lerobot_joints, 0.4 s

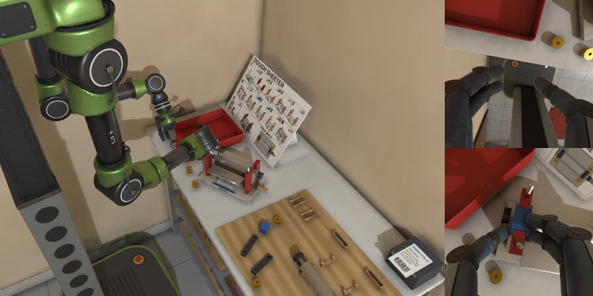R joints -16 -6 89 43 -71 38, 484 -15 126, 58 27 -77, 63 -75 22, 19, tips 0 -18 146, 12 18 147, -12 18 147. L joints -6 -12 102 40 -86 94, 379 121 132, 0 0 -100, 1 -100 0, 37, tips 0 28 146, 12 -26 147, -12 -27 147. Torso joints 831. Base. Camera -94 -996 1223, 39 61 -69, 84 -55 0
{"right_j1.pos": -16.4, "right_j2.pos": -6.4, "right_j3.pos": 88.9, "right_j4.pos": 43.0, "right_j5.pos": -70.8, "right_j6.pos": 37.7, "right_grip.pos": 15, "right_thumb_x.pos": 0.0, "right_thumb_y.pos": -18.4, "right_thumb_z.pos": 145.6, "right_index_x.pos": 11.5, "right_index_y.pos": 17.9, "right_index_z.pos": 146.6, "right_middle_x.pos": -11.5, "right_middle_y.pos": 17.5, "right_middle_z.pos": 146.9, "left_j1.pos": -5.9, "left_j2.pos": -12.3, "left_j3.pos": 101.6, "left_j4.pos": 39.6, "left_j5.pos": -85.5, "left_j6.pos": 94.3, "left_grip.pos": 30, "left_thumb_x.pos": 0.0, "left_thumb_y.pos": 27.9, "left_thumb_z.pos": 145.6, "left_index_x.pos": 11.5, "left_index_y.pos": -26.4, "left_index_z.pos": 146.9, "left_middle_x.pos": -11.5, "left_middle_y.pos": -26.6, "left_middle_z.pos": 147.1, "t1.pos": 830.5, "forward.pos": 0.0, "left.pos": 0.0, "turn_left.pos": 0.0}

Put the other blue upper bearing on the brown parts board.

{"right_j1.pos": -16.5, "right_j2.pos": -6.9, "right_j3.pos": 92.0, "right_j4.pos": 42.4, "right_j5.pos": -72.6, "right_j6.pos": 39.7, "right_grip.pos": 1, "right_thumb_x.pos": 0.0, "right_thumb_y.pos": -10.6, "right_thumb_z.pos": 141.9, "right_index_x.pos": 11.5, "right_index_y.pos": 9.5, "right_index_z.pos": 144.3, "right_middle_x.pos": -11.5, "right_middle_y.pos": 10.2, "right_middle_z.pos": 144.3, "left_j1.pos": -5.9, "left_j2.pos": -12.3, "left_j3.pos": 101.6, "left_j4.pos": 39.6, "left_j5.pos": -85.5, "left_j6.pos": 94.3, "left_grip.pos": 30, "left_thumb_x.pos": 0.0, "left_thumb_y.pos": 27.8, "left_thumb_z.pos": 145.5, "left_index_x.pos": 11.5, "left_index_y.pos": -26.7, "left_index_z.pos": 147.0, "left_middle_x.pos": -11.5, "left_middle_y.pos": -26.4, "left_middle_z.pos": 147.1, "t1.pos": 830.5, "forward.pos": 0.0, "left.pos": 0.0, "turn_left.pos": 0.0}
